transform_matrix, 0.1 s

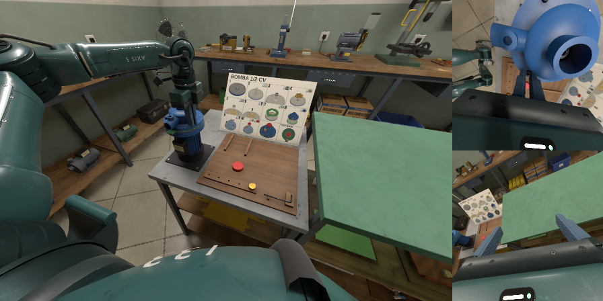R 214 -502 483, 86 4 -50, -4 -99 -14, 110. L 500 302 213, 1 0 -100, 100 -4 1, 9. Base. Head 20 42. Camera 107 29 496, 69 26 -68, 35 -94 0
right matrix: 0.503 -0.035 0.863 0.214 -0.142 -0.989 0.042 -0.502 0.852 -0.143 -0.503 0.483; gripper: 0.110
left matrix: 0.038 0.999 0.008 0.500 0.999 -0.038 -0.002 0.302 -0.002 0.008 -1.000 0.213; gripper: 0.009
base: 0.000 0.000 0.000
head: 0.355 0.741

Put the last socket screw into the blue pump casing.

right matrix: 0.504 -0.035 0.863 0.214 -0.141 -0.989 0.042 -0.502 0.852 -0.143 -0.503 0.483
left matrix: 0.220 0.976 -0.001 0.499 0.976 -0.220 -0.006 0.303 -0.006 0.000 -1.000 0.213; gripper: 0.000
head: 0.353 0.741
